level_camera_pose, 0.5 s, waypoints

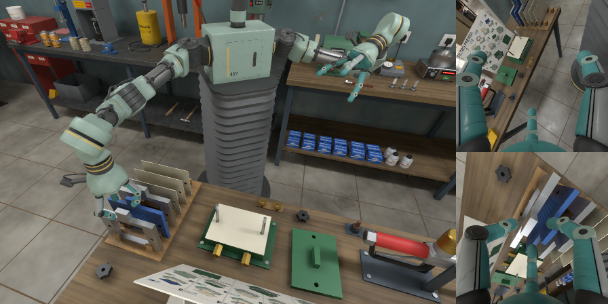R -302 542 396, 0 100 0, 30 0 95, 54, tips 0 -35 146, 31 17 147, -30 18 147. L 378 343 763, -70 61 -38, -48 0 88, 142, tips 0 82 147, 71 -41 147, -71 -41 147. Base. Camera 747, 0 66 75, 100 0 0
R425635349500600500530500595054t500500500i500500500m500500500 L594586441430561462452500588142t500500500i500500500m500500500 B500500500

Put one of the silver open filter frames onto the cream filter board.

R425638349500600500530500595035t500512500i489494500m510494500 L595586441
